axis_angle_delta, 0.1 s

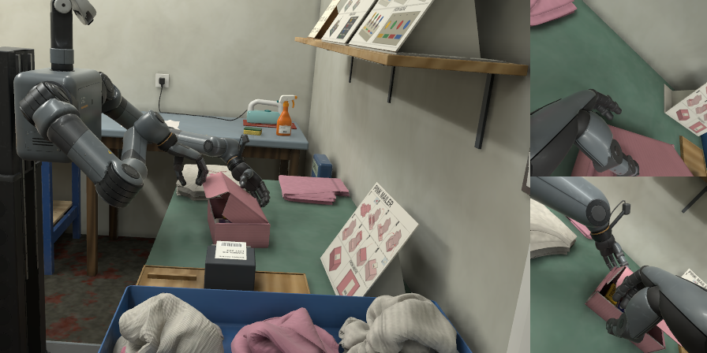R 429 58 145, 13 3 -99, 96 26 13, 28, tips 17 24 123, 26 69 125, 6 66 123, -15 70 121. L 630 114 101, 8 -95 -31, -76 -26 60, 81, tips 17 2 123, 28 -95 125, 6 -96 124, -17 -97 121. Base. Camera 636 -1641 626, 1 97 -26, 100 1 8

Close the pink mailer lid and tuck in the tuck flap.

right position: 0.8 0.1 -2.0; rotation: 0.23 -0.97 0.00 2.3; gripper: 3.2; thumb: 0.0 0.0 0.0; index: 0.0 0.0 0.0; middle: 0.0 0.7 0.3; ring: 0.0 0.0 0.0
left position: -0.1 0.0 -0.2; rotation: 0.28 -0.77 -0.57 0.4; gripper: 8.2; thumb: -0.1 0.0 0.0; index: 0.0 0.0 0.1; middle: 0.0 -0.1 0.1; ring: 0.0 0.3 0.0
base: 0.0 0.0 0.0
